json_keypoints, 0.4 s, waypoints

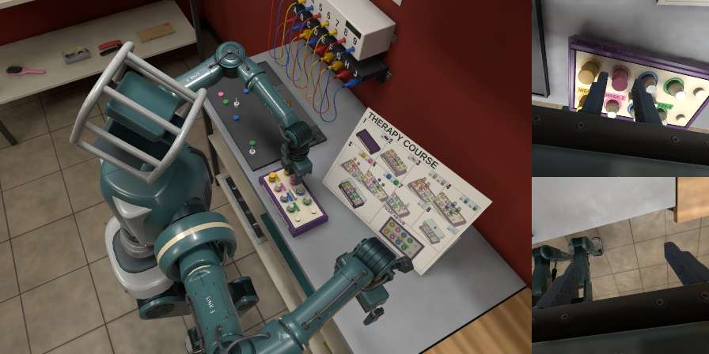R 321 -452 1048, 0 0 -100, 0 -100 0, 110. L 427 -11 869, 0 0 -100, 2 -100 0, 33. Base. Camera 20 -622 1937, 25 50 -83, 89 -45 0
{"right": {"points": [320.7, -452.5, 1168.4, 320.7, -387.4, 1048.4, 320.7, -517.4, 1048.4]}, "left": {"points": [426.5, -11.6, 989.5, 427.1, -37.7, 869.4, 426.2, 15.2, 869.6]}, "base": [0.0, 0.0, 0.000]}

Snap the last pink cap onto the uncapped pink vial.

{"right": {"points": [320.7, -452.5, 1168.2, 320.7, -387.5, 1048.2, 320.7, -517.5, 1048.2]}, "left": {"points": [424.4, 12.5, 1014.9, 425.0, -13.6, 894.8, 424.2, 39.3, 895.0]}, "base": [0.0, 0.1, 0.000]}
